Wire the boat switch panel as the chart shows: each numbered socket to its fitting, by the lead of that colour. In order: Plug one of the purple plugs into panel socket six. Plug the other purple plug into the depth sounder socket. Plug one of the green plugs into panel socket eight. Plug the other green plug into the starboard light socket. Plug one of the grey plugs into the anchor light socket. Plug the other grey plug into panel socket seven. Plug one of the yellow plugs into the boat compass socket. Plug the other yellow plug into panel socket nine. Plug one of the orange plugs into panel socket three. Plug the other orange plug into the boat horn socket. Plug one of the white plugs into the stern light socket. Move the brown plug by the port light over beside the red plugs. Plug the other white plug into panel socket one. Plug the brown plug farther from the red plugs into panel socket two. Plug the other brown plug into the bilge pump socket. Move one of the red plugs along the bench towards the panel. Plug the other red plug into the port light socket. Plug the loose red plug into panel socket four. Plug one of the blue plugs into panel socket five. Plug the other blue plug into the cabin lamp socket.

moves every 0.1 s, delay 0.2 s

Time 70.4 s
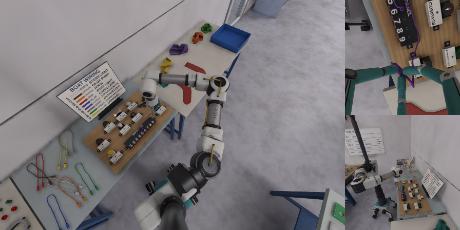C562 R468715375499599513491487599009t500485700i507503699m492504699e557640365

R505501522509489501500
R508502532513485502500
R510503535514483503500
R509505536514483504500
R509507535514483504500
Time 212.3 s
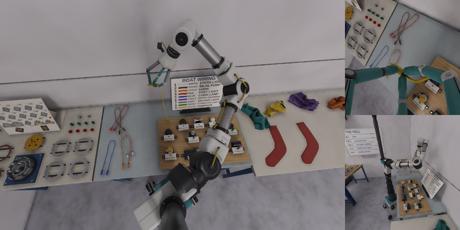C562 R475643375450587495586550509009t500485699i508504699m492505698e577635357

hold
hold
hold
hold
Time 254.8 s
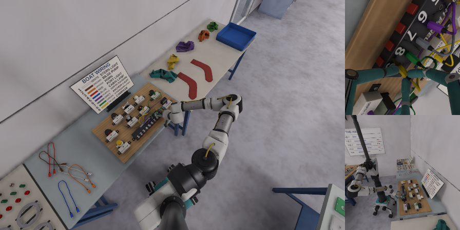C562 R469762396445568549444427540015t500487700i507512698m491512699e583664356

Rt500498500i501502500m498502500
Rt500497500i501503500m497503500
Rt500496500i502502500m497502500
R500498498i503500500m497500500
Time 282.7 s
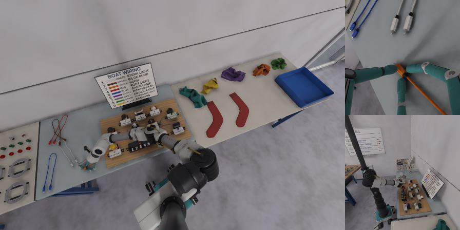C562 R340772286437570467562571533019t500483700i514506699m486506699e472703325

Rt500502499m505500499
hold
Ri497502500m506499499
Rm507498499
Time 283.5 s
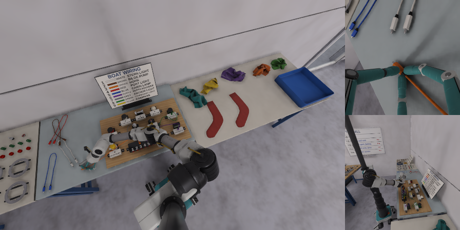C562 R341773286437571467563571533007t500487699i509504699m493503700e472703325

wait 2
R500499499
hold
R499497499
R499494499
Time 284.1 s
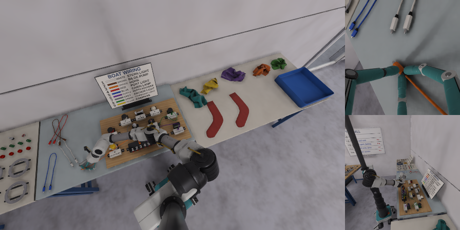C562 R341773286437571467563571533008t500487699i509504699m493503699e472703325

R500490499
R500487498i495500499m506498498
R501489498i492497498m507498498
Ri491495497
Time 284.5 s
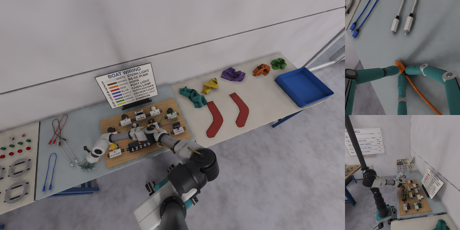C562 R341771286437571467563571533008t500487699i510507700m495503699e472703326

Ri490494497m507500499
Ri491495497m507501499
Rm507502499
hold
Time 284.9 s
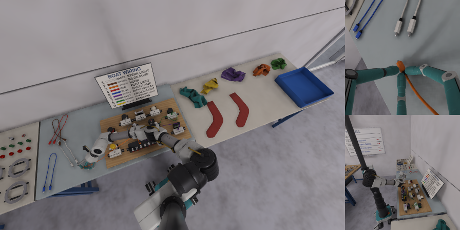C562 R341769286437571467563571533007t500487699i509506700m495500699e472701327

hold
hold
R500499499
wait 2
R500506499
R500511499
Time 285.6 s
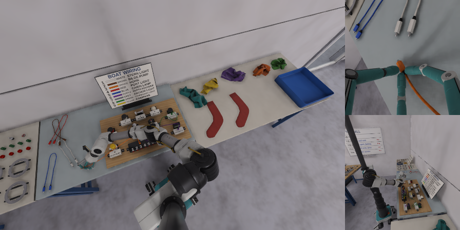C562 R341769286437571467563571533007t500487699i509506700m495501699e472701327

R500512499
hold
hold
hold
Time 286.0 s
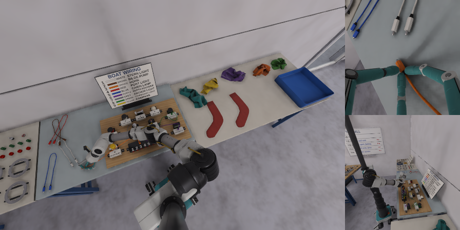C562 R341771286437571467563571533007t500487699i509506700m495501699e472703326

Ri502501499m493507500
Rt500495500i507504499m486511500
Ri509505499m485511500
Rm491506500
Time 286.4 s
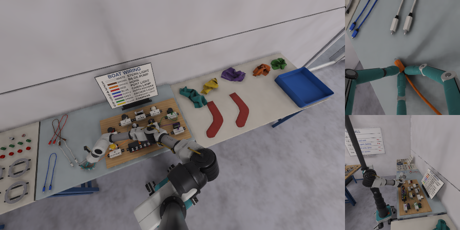C562 R341772286437571467563571533007t500487699i510506700m494501699e472703326

Rm495504501
R501499499
R503489499501500499500i502502501
R505478500501500497500
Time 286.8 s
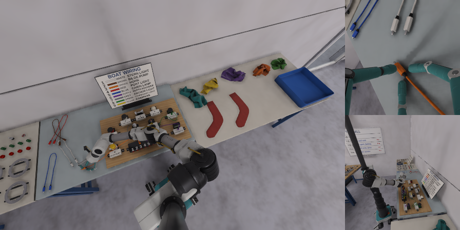C562 R341772286437571467563571533025t500482699i517509699m483509698e472703326

R509469502504500492500i499500501m500501501
R513469504507500486500i498499500m503498500
R516472505509500482500
R515476505509500483500
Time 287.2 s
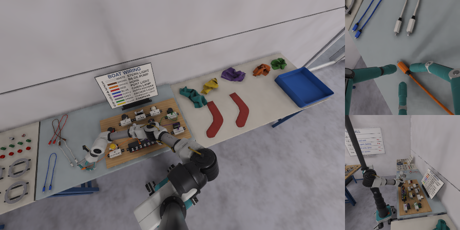C562 R342767286439573468565568534029t500482699i518511700m481512700e472699329

R511484503506500488500m501499500
hold
R503498500501500497500
hold
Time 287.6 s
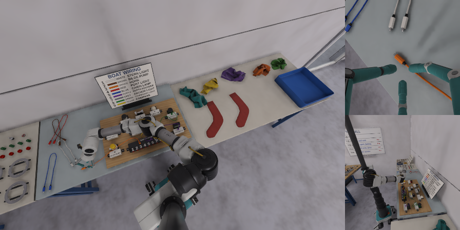C562 R348759289453585476576552539025t500482699i517510699m484510699e467686332

hold
hold
R495506496498501505500
R490514494496503510500
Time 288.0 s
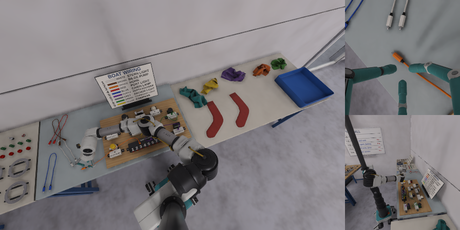C562 R349759289456587477577550540025t500482699i517510699m484509700e466684332

R486521492494504514500
R485522491493505516500
R486524492493505514500
R489524493495504512500
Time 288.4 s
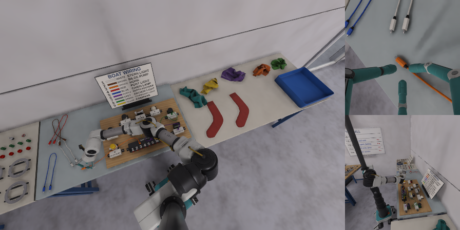C562 R346763288448582475573558536025t500482699i517510699m484509700e468690331

R492522495
R496518496499501504500
R498511497
hold
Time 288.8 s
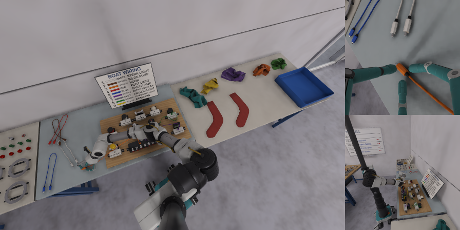C562 R341771286436571472565570528025t500482699i517510699m484509700e472700328

Ri500502501
Rm500503501
Ri500503501
Rm500504501
Rt500505500i487495497m514495497
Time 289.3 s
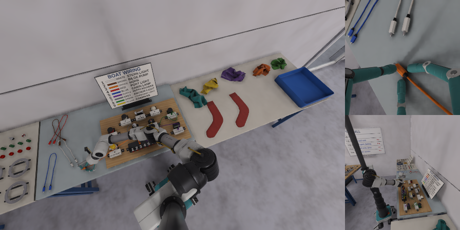C562 R340772285435570472565571528022t500482699i516507699m484507699e472702326

hold
Ri490496498m510496498
Ri493499499m507499499
Rt500502500
Rm509499498
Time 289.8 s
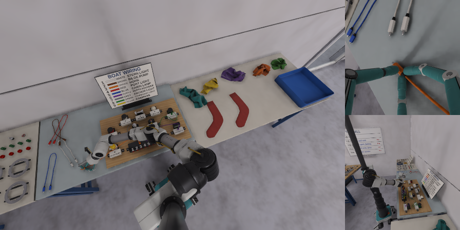C562 R340773285435571472565571528008t500486699i508504698m492503698e472702326

hold
hold
hold
hold
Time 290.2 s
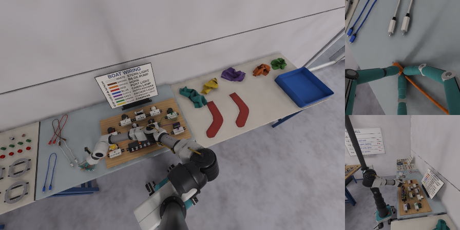C562 R340773285435571472565571528007t500487700i508504698m493503699e472702326

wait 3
R500499499
R500497499
R500494499
R500490499
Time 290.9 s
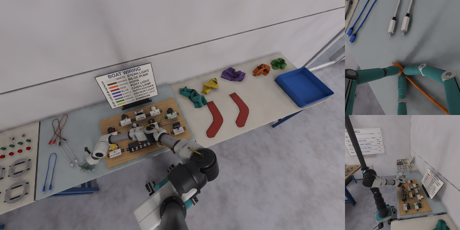C562 R340773285435571472565571528007t500487700i508504698m493504699e472702326

R500487498
R500489499
R500493499
hold
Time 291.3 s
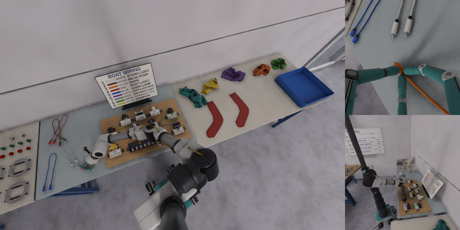C562 R340770285435571472565571528007t500488699i509504699m493504699e472701327

hold
hold
R500486498
R500472498501500498500
R499454498502499495500
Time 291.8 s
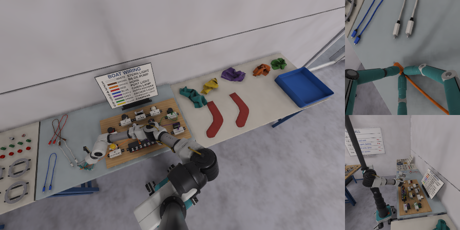C562 R340769285435571472565571528007t500488699i509504699m493504699e472700328

R499443499504498491500
R498434498505497489500
R498429497506496487500
R499428498506496487500
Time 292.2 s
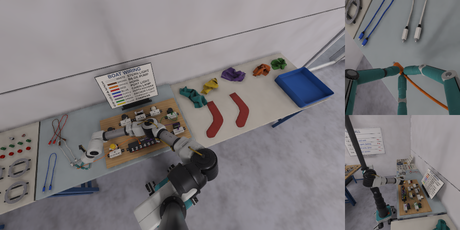C562 R340757285438574473568567530007t500488699i509504699m493504699e469691331

R500427501506496486500
R504429505506496487500
R509430510507496487500
R517436519507496487500
